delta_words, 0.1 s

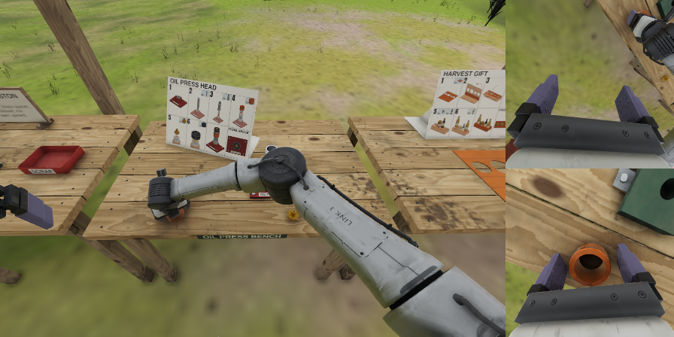R -274 596 370, -20 93 30, 83 0 55, 82. L -368 280 130, 2 99 11, 82 -8 56, 94. Base. Head -38 47. Camera 1407, 0 73 69, 100 0 0

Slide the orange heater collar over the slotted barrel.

R left 1 tipaway 0 close 40 L right 0 B500500500
